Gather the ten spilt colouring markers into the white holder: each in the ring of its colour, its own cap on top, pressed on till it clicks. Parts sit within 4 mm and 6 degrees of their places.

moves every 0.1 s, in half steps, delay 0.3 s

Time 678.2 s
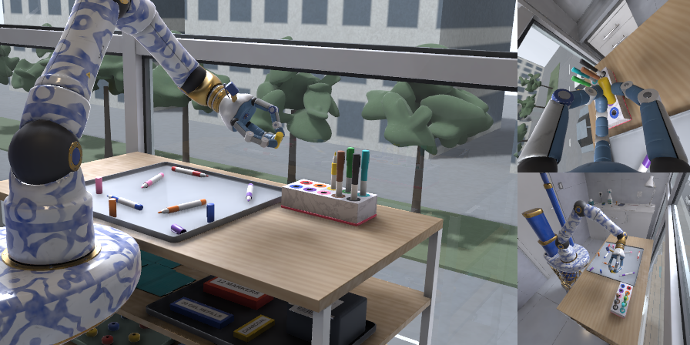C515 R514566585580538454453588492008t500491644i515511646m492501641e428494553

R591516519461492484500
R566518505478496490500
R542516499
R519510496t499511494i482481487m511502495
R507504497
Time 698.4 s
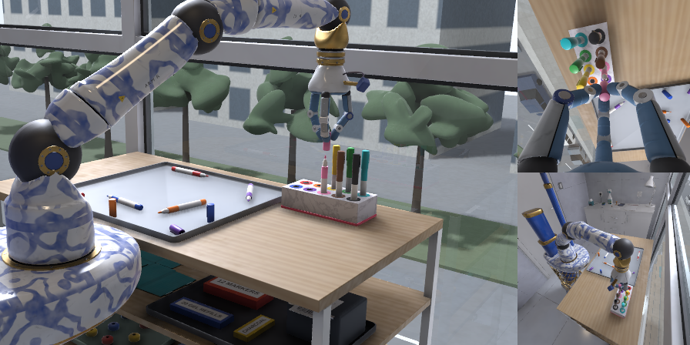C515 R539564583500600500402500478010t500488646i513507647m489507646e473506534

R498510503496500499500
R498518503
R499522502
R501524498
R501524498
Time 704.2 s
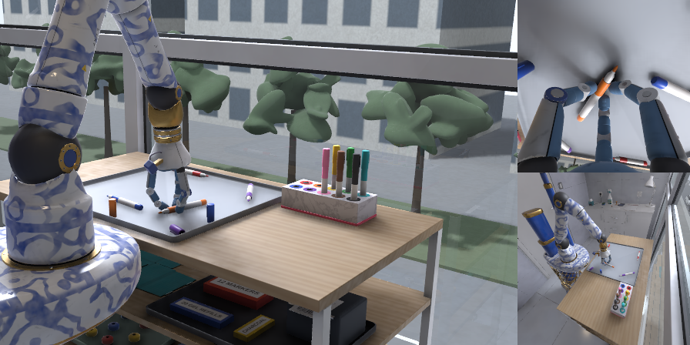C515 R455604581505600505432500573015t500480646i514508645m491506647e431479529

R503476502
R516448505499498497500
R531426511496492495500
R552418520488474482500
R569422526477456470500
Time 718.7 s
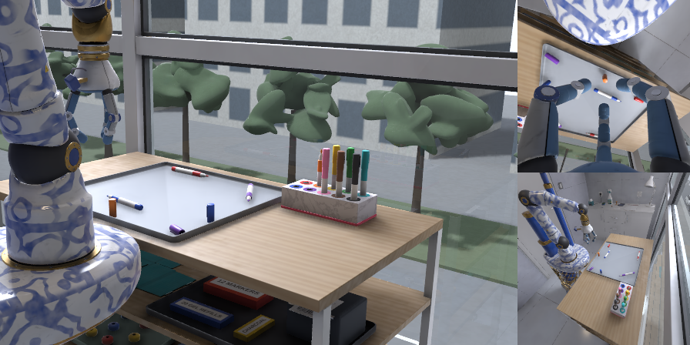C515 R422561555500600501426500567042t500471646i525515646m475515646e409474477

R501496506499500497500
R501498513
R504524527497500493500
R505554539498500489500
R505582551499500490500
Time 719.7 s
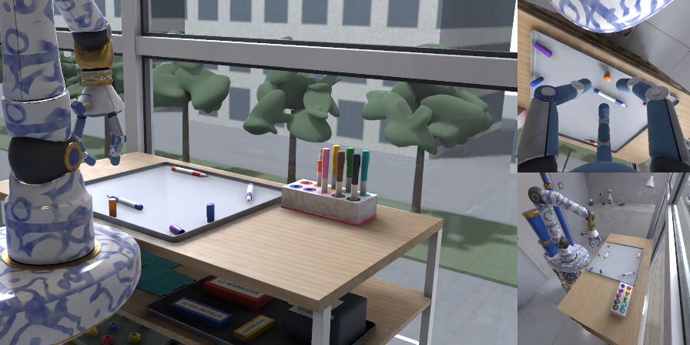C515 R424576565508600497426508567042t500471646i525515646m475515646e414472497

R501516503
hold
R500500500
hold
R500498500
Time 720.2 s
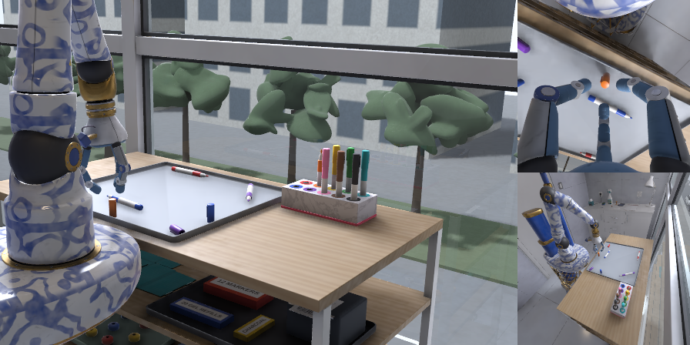C515 R424590570509600497426509567042t500471646i525515646m475515646e417473511

R501488498
R499474494502500501500
R498452484502500504500
R498430474502500508500
R498410463501500510500
R497400453501500510500
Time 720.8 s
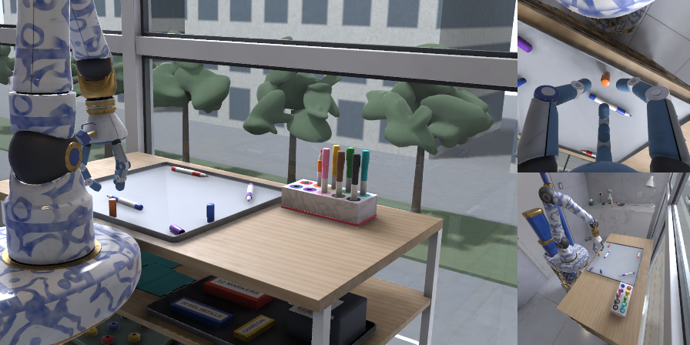C515 R424588569509600498426508567042t500471646i525515646m475515646e417472508

R496406452502500508500
R495424456501500506500
R496462469498500503500
R499494480
hold
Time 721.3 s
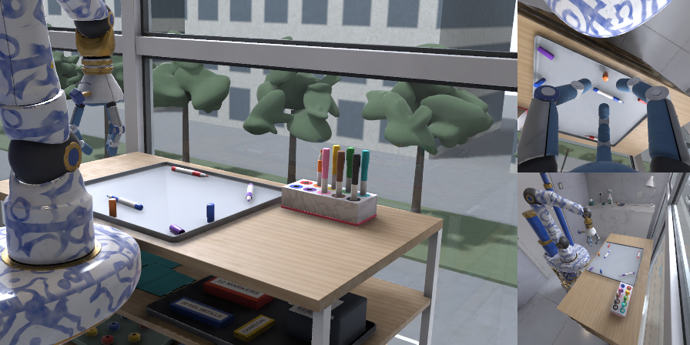C515 R423565559502600501426501567042t500471646i525515646m475515646e410473484

R499502497
hold
hold
R501496506
R501500513499500497500
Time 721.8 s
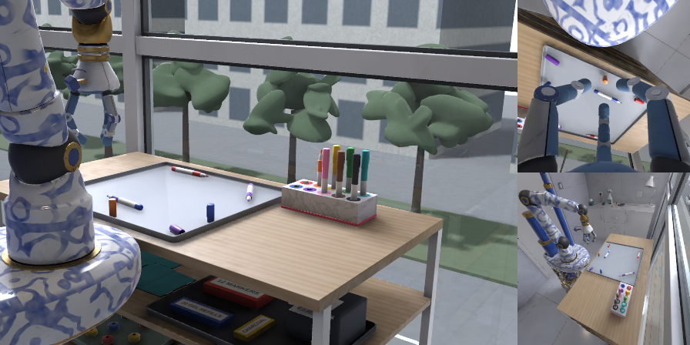C515 R422561555500600500426500567042t500471646i525515646m475515646e408474477

R502524526498500492500
R504554538498500489500
R506582549499500490500
R506598552500500493500
R503596543499500494500
R501582532
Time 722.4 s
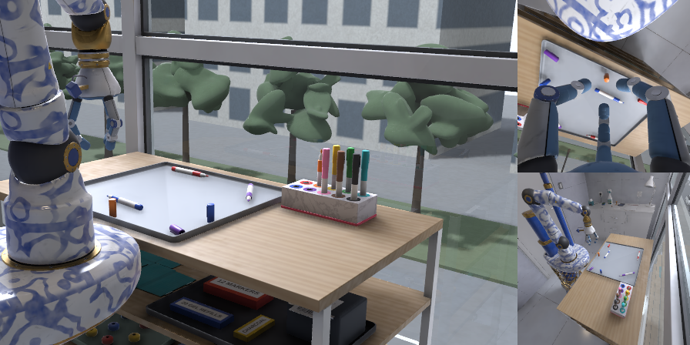C515 R423566560505600498426505567042t500471646i525515646m475515646e410473485

R501556517
R500536507503500499500
R502516501
R500504500
hold
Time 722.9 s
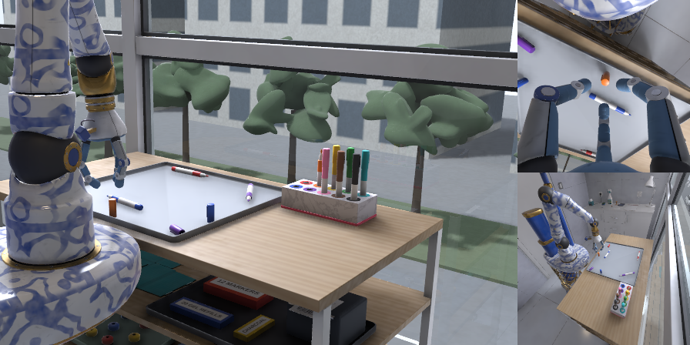C515 R424588569509600496426509567042t500471646i525515646m475515646e417472509

R500500500
R500498500
R501488498
R501474496502500501500
R500452486501500506500
R498432474500500507500
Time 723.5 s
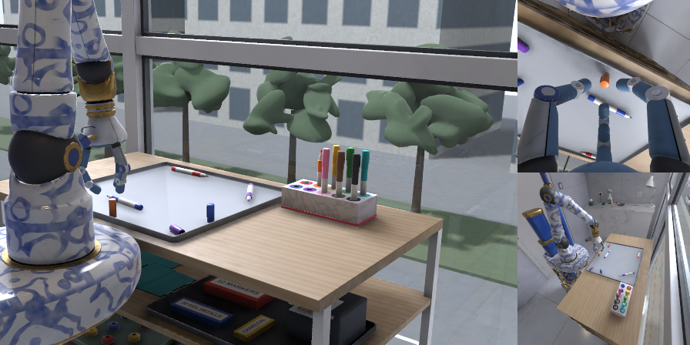C515 R424590570509600498426509567042t500471646i525515646m475515646e417473510

R496410462502500508500
R496398452502500508500
R496406452502500508500
R495426456500500507500
R496464469
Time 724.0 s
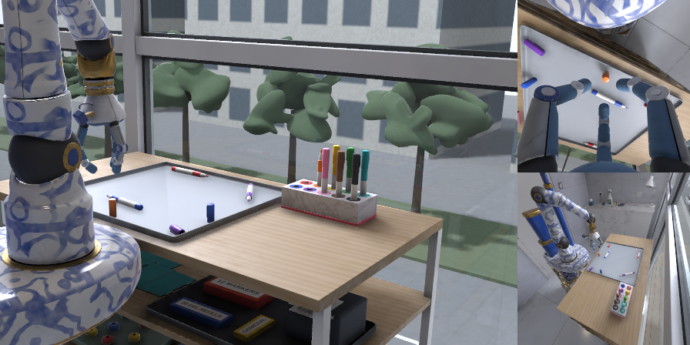C515 R423576565505600499426504567042t500471646i525515646m475515646e412472494

R499492480
R501504491
hold
hold
hold
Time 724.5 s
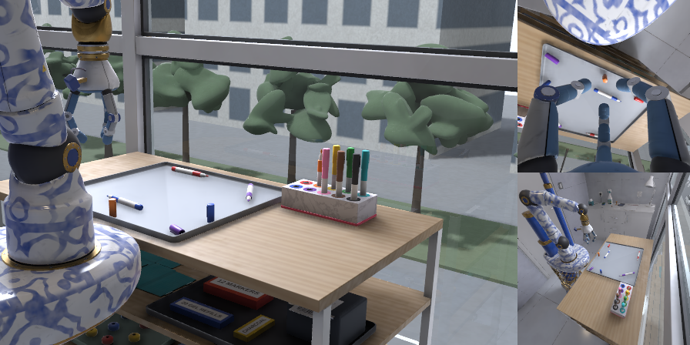C515 R422560555500600501426500567042t500471646i525515646m475515646e407475477

R499498504
R501500513499500497500
R501524527498500492500
R502554540498500489500
R506582549497500491500
R506598552498500492500
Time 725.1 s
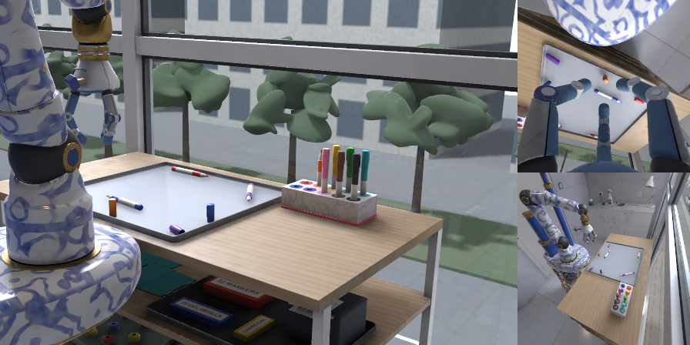C515 R422561556501600500426501567042t500471646i525515646m475515646e407474479

R503596543
R502582530502500497500
R501556517
R500534507
R500516500
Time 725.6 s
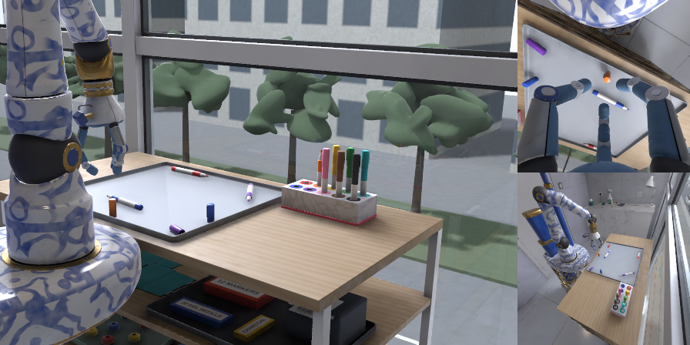C515 R424582567509600497426509567042t500471646i525515646m475515646e415472502

hold
hold
hold
R500488500
R501474496501500503500
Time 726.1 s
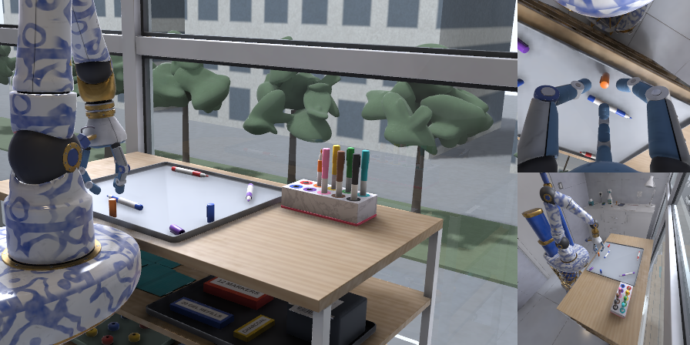C515 R424591569510600498426509567042t500471646i525515646m475515646e418473510

R500452486501500506500
R498430474502500508500
R496408462502500508500
R496398455502500508500
R496408452500500507500
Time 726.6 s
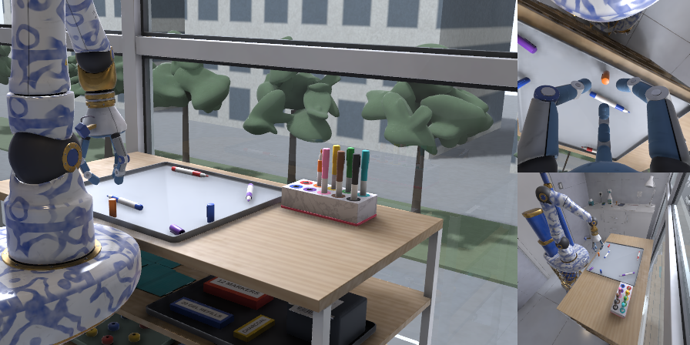C515 R424583568507600499426506567042t500471646i525515646m475515646e416472505

R495428456500500507500
R498462467
R499492480
R500504493497500501500
hold
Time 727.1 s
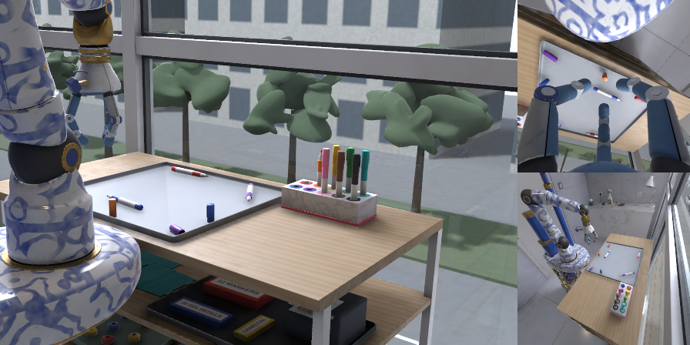C515 R422561556500600501426499567042t500471646i525515646m475515646e407474480

hold
R499498504498500499500
R501500513498500496500
R502524526498500492500
R504554538499500490500
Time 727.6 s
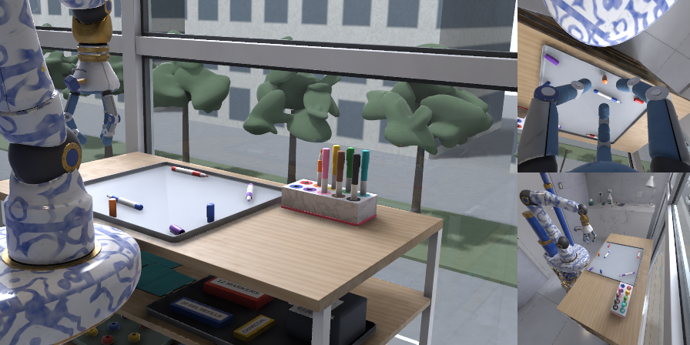C515 R422561555500600500426500567042t500471646i525515646m475515646e406475478

R506582549499500490500
R506598552498500492500
R503596543499500494500
R502580530
R502556516
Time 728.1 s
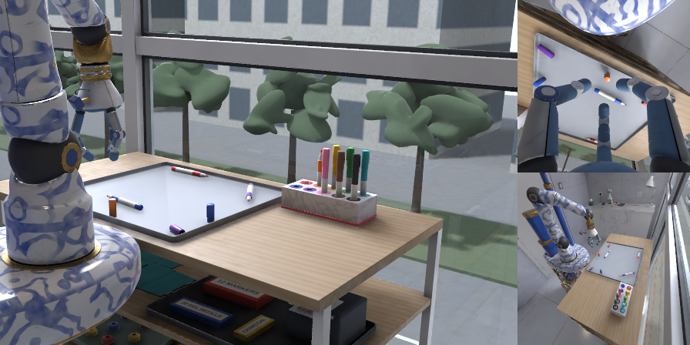C515 R423574564507600498426507567042t500471646i525515646m475515646e410472491

R500536507
R499518502501500498500
hold
hold
R501498498
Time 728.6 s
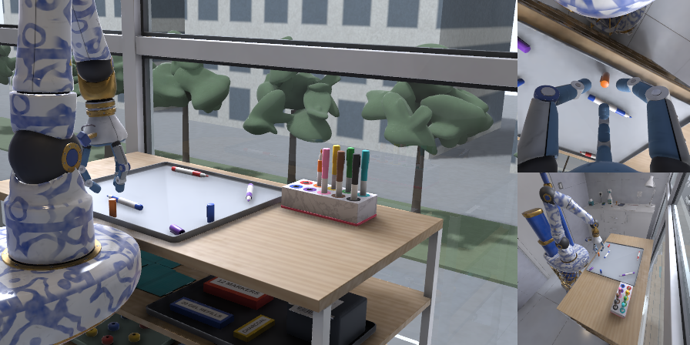C515 R424590569509600497426509567042t500471646i525515646m475515646e418473510

R501496498
R501488498
R501474496501500503500
R499452487501500506500
R498430474503500507500
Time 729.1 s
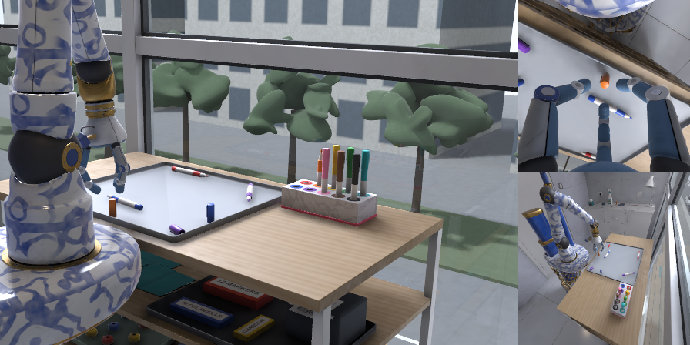C515 R424590569510599497426509567042t500471646i525515646m475515646e418473510

R496410462502500508500
R496398452501500510500
R496406452501500510500
R497428457500500507500
R496464469
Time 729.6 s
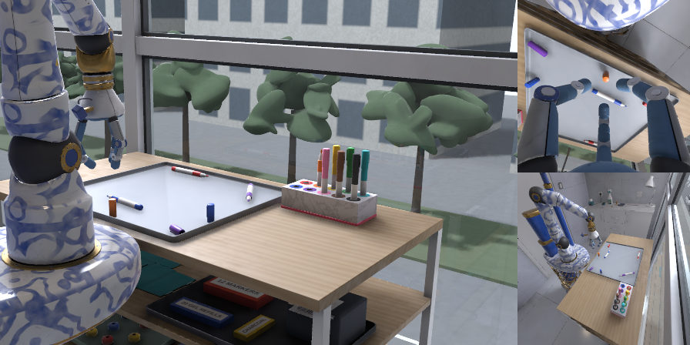C515 R423573563504600499426503567042t500471646i525515646m475515646e411472494

R499494480
hold
hold
R500500500
hold
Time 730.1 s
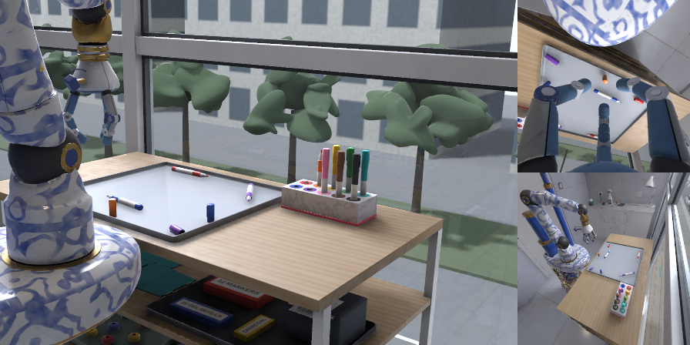C515 R422561555500600500426500567042t500471646i525515646m475515646e405475478

hold
R501498506
R501500513501500496500
R502524526498500492500
R504554538497500491500
R505582551498500492500
R505598551499500490500
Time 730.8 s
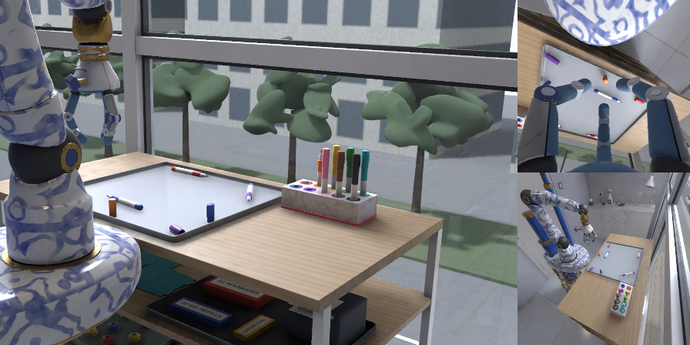C515 R422561556501600500426501567042t500471646i525515646m475515646e405474479

R503596543
R504580531
R502556516
R500536507
hold
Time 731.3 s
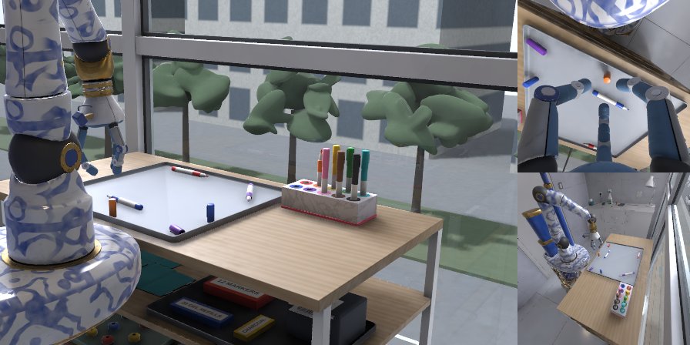C515 R424582567509600497426509567042t500471646i525515646m475515646e414472502

R500504500
hold
hold
R501488498
R501474496
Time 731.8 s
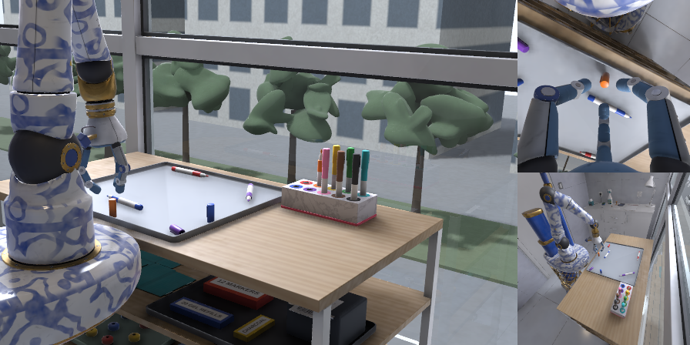C515 R424590569509600498426508567042t500471646i525515646m475515646e418473510

R499450487501500503500
R498430474502500508500
R498410460501500510500
R495400453501500510500
R495406453502500508500
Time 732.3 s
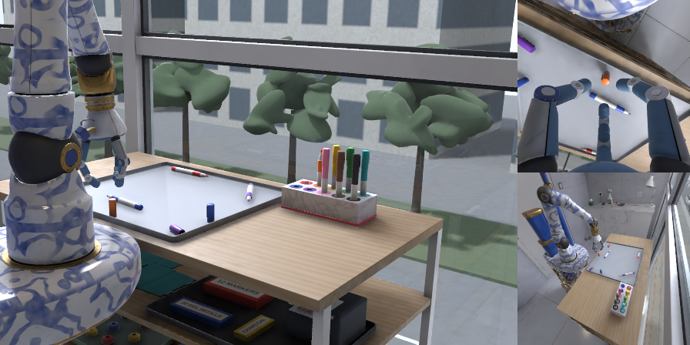C515 R424585568508600498426508567042t500471646i525515646m475515646e415472505

R495426456501500506500
R498462467
R499494480
hold
R499502497499500502500
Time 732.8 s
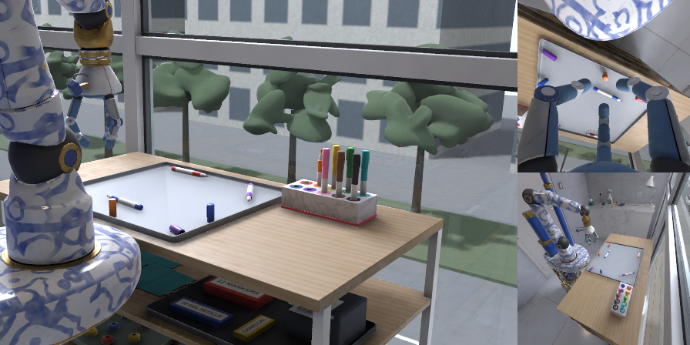C515 R422562557501600501426500567042t500471646i525515646m475515646e405474480

hold
hold
R501498506499500497500
R501500513499500494500
R501524527497500493500
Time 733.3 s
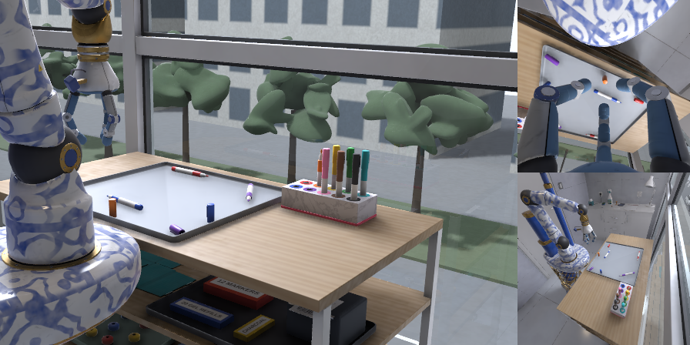C515 R422561555500600500426500567042t500471646i525515646m475515646e404475478

R505554539497500491500
R506584549497500491500
R505598551498500492500
R503596543502500494500
R504580531502500497500
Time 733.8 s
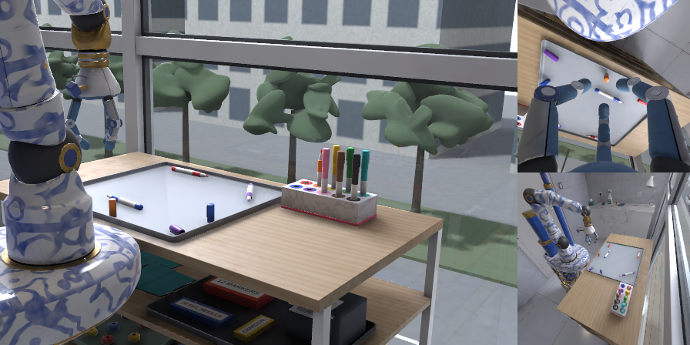C515 R423566560505600498426505567042t500471646i525515646m475515646e407473486

R502556516
R502536508
R499516502
R500504500
hold
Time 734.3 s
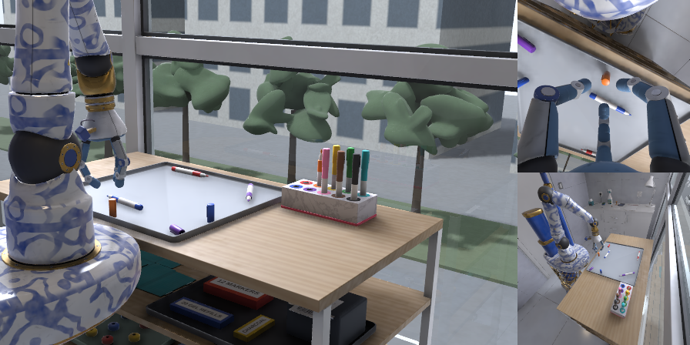C515 R424588569509599497426509567042t500471646i525515646m475515646e417472509

hold
R501514498t500502500i498499500m501499500
R501530498t500504500i496498500m503498500
R500534500
R500530500t500504500i496497500m503498500
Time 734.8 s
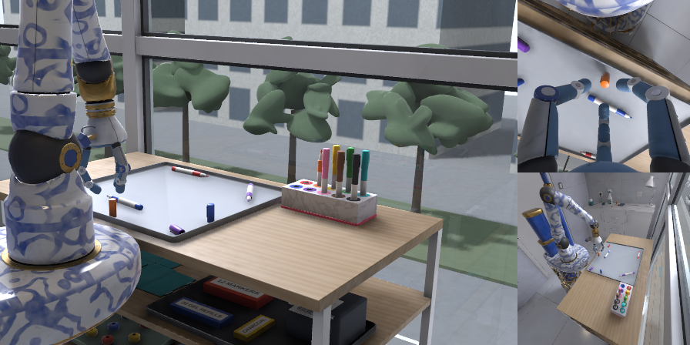C515 R424591570510600498426509567042t500471646i525515646m475515646e418473510

R500524500t500504500i496497500m503498500
R500516500m503498500
R500506500t500504500i496498500m503498500
Rt500504500i496498500m503498500
Ri496498500m503498500
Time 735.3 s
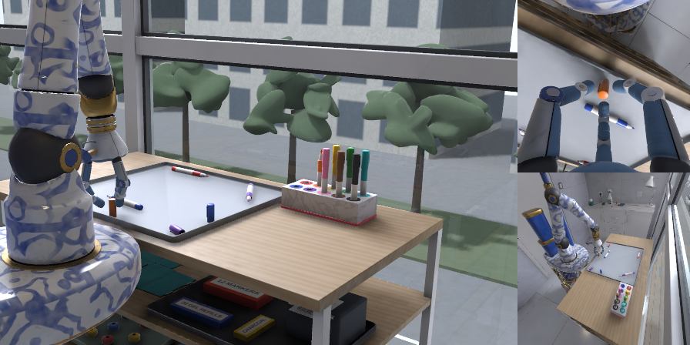C515 R424599569509600497426509567031t500477646i520511646m479513646e421474517

Rt500504500i496498500m503498500
Rt500504500i496498500m503498500
Ri496498500m503498500
Rt500504500i496497500m503498500
Rt500504500i496497500m503498500
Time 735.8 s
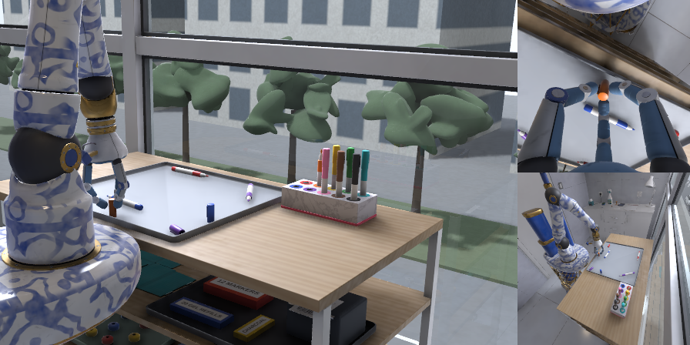C515 R424599569509600497426509567020t500482646i514509646m483510646e421474518

Ri496497500m504498500
Rt500501499i497499498m502499499
Rt500504497i493496495m507496496
Rt500508495i489494492m511494493
R500498500t500509496i488494493m511493494
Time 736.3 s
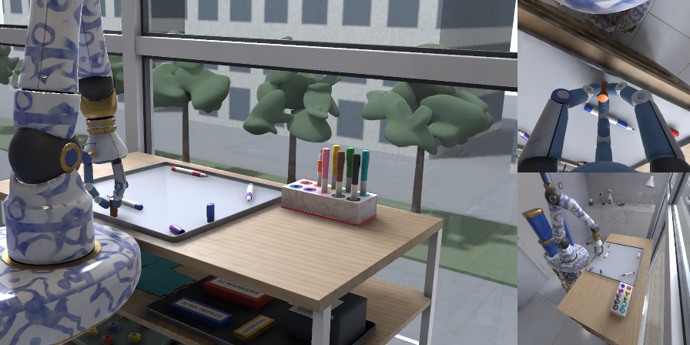C515 R424599569509600497426509567012t500486647i511506647m486508647e421474518

R503488499i489495494
R506472502
R523450505
R544432510500498500500t500507496
R573422517500490500500
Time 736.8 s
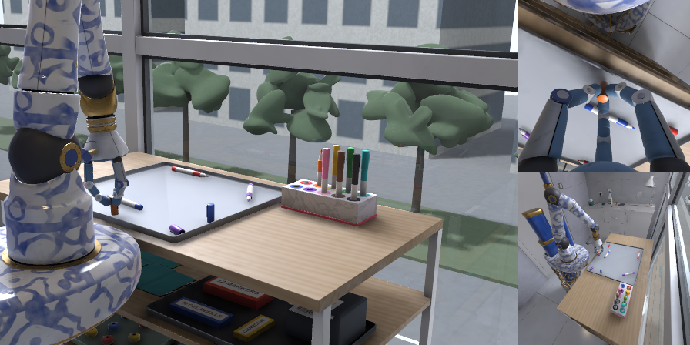C515 R424597570509600498426509567010t500487646i510505646m487508646e421474517

R597420523500482500500
R618426528500474500500
R627436529498468499500
R631446531498464499500
R632454532500462500500
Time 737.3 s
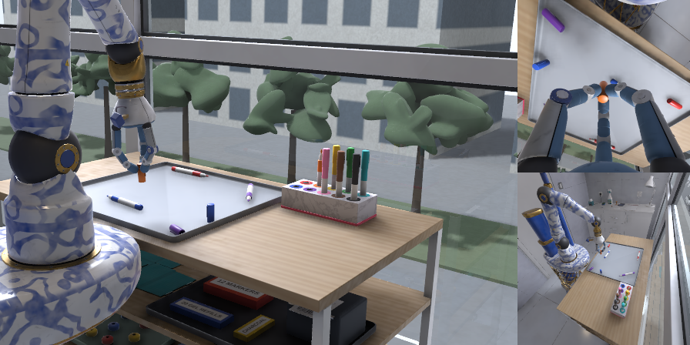C515 R442578574509600499420508560010t500487645i509505646m486508646e419472507

R634460533500460500500
R637462532499460497500
R637468532499458497500
R637472532501458498500
R638478533501456498500
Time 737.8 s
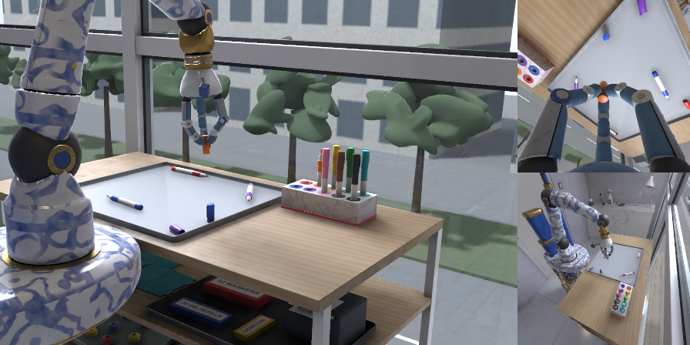C515 R477565582507600502405507530010t500487645i509505646m486508646e429474514

R640482535502456497500
R638490533502458497500
R634498533502460497500
R617510529502468497500t500507497i490495495m511493494
R594518524502478497500
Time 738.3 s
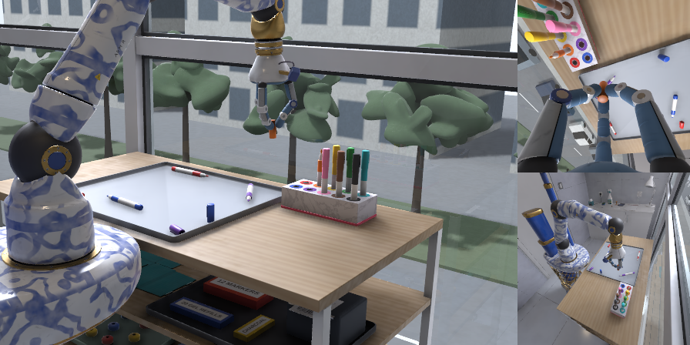C515 R513559590506600505401507491010t500487645i509505646m486508646e451485526

R561524516502486497500
R532526509
R511516505t500506498i492496496m510494495
Rt500504498i494497497m508495496
hold
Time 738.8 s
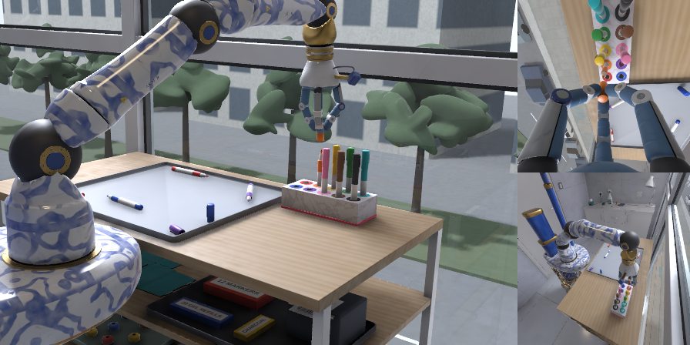C515 R537562596506600508405508470010t500487645i509505646m486507646e472506537

Rt500505498
hold
R500506500
R500512500499500502500
R499518497
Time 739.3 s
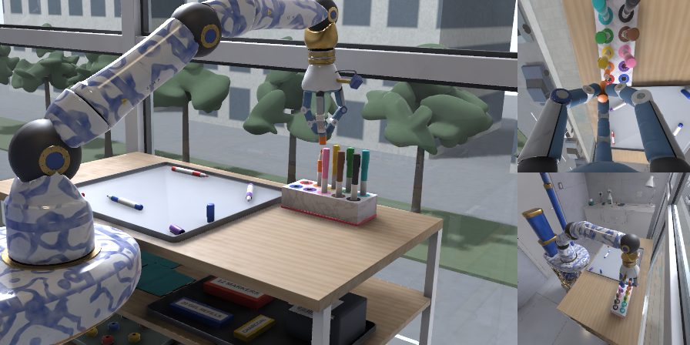C515 R538564596507599508405509470011t500487646i510505646m486507646e472508537

R499520497
R500524500
R500526500
R500524500
R500520500
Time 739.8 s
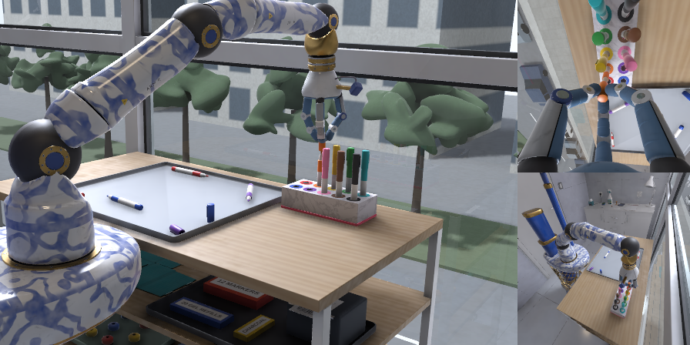C515 R538568596506600508405508470011t500487646i510505646m486507646e473508537

R500516500
R501510498
R501506498
Rt500507496i492497496m509494495
Rt500508496i491496495m510494494
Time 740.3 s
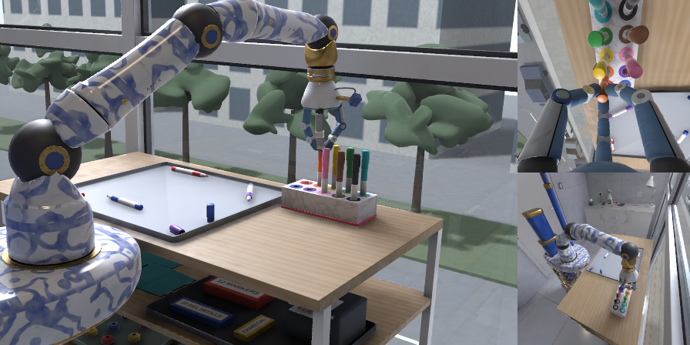C515 R538573596506600508405508470010t500487646i510505646m486507646e473508537

Ri490496495m511493494
Rt500506497i493497496m508495495
R500502500t500502499i498499499m503498499
R500500500t500499500i501500500m499500500
R500498500t500499500i501501500m499501500
R500492500t500498500i502501500m498501500
R499480502t500498500i502502500m498501500
R492470502500502500500t500494500i506504500m495503500
R465470510501514503500t500489501i512507501m490506501
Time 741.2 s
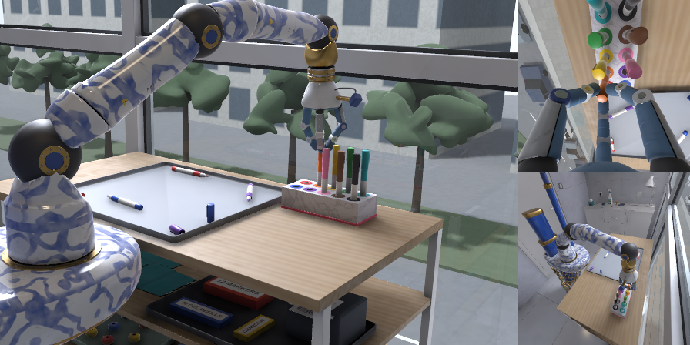C515 R538573596506600508405508470014t500485646i511506646m485508646e473508537

R431480517500526507500t500488501i512507501m491506501
R400516528500530507500m494504501
R383554533502532508500t500496500i505503500
R377580534500528507500
R385590532500522507500e455480518
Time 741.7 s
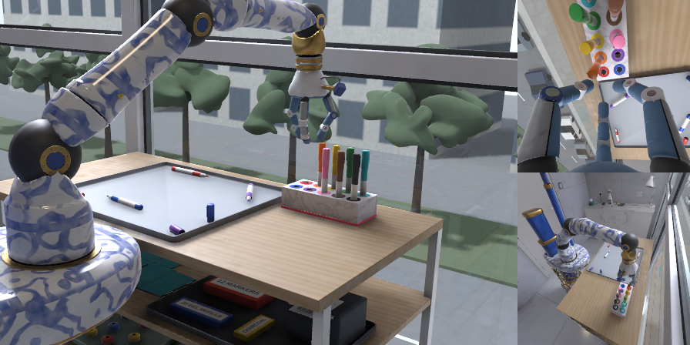C515 R528567599504600507402506482037t500473647i522513647m476514647e469503536

R406590527499514504500
R430582519501508503500
R463562509
R483542503
R494520501
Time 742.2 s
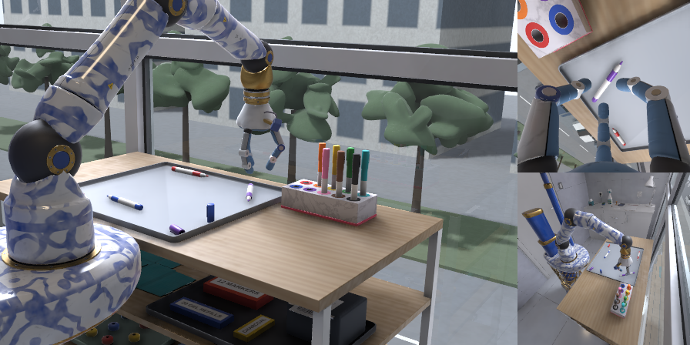C515 R499589607501600506400501502042t500471647i525515647m475514647e456495540

R500506500500500500500
hold
hold
R500514500t500503500i498499500m503499500
R500528500499498502500t500505500i496498500m505498500
R500534500t500505500
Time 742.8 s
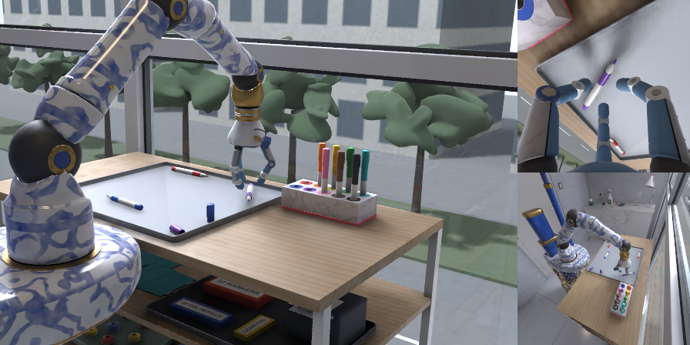C515 R496597608501600507400500503042t500471647i525515647m475514647e456497542

R500530500t500505500i496498500m505497500
R500522500t500505500i496498500m505497500
R500514500t500505500i496498500
Rt500505500i496497500m505497500
Rt500505500i497498501m505497500
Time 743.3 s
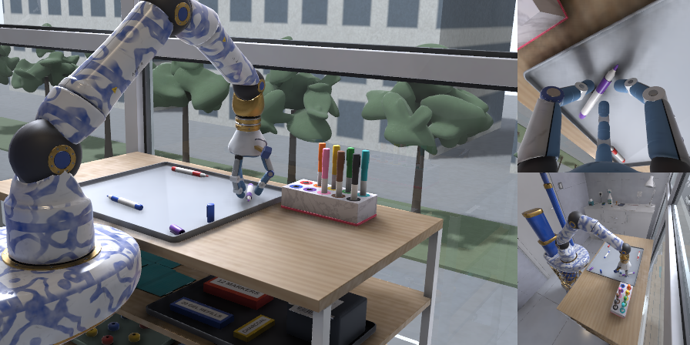C515 R495603608500600506400499502032t500476647i522513647m479512647e458499544

Rt500505500i497498501m505497500
Rt500501500i497498501m501499500
R500506500t500500499i496497500
Ri495497500
hold
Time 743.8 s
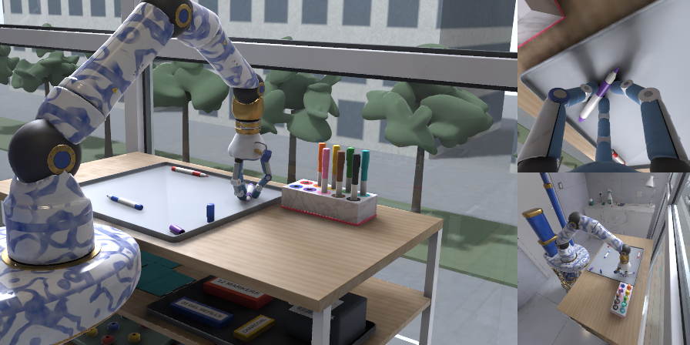C515 R495605608500600506400500502020t500483647i517510647m486509648e458500544

Ri496497500
Ri496497500
Ri499499500m502498499
Rt500510495i490494494m513492493
Rt500519491i481488487m522487486
